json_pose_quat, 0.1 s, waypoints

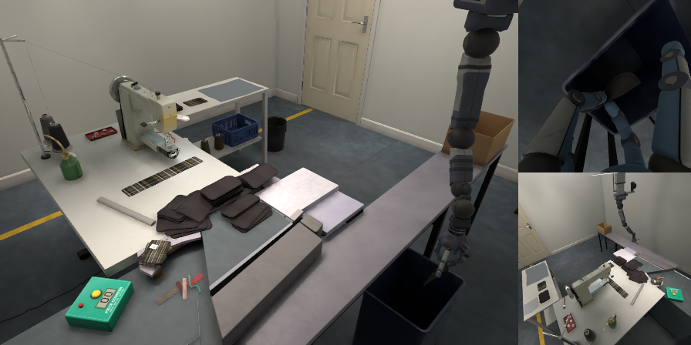R 276 -118 560, 13 -6 -99, -87 -48 -9, 2, tips 0 -7 145, 102 0 139, 0 12 143, -96 0 142. Base. Camera 993 -1114 1621, -81 24 -54, 29 96 -1
{"arm": {"position": [0.276, -0.118, 0.560], "rotation": [0.010, -0.858, 0.508, -0.071], "gripper": 0.002, "thumb": [0.000, -0.007, 0.145], "index": [0.102, 0.000, 0.139], "middle": [0.000, 0.012, 0.143], "ring": [-0.096, 0.000, 0.142]}, "base": [0.000, 0.000, 0.000]}

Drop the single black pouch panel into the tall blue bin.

{"arm": {"position": [0.276, -0.119, 0.560], "rotation": [0.009, -0.858, 0.508, -0.071], "gripper": 0.027, "thumb": [0.000, -0.021, 0.147], "index": [0.112, 0.000, 0.132], "middle": [0.000, 0.021, 0.147], "ring": [-0.113, 0.000, 0.130]}}
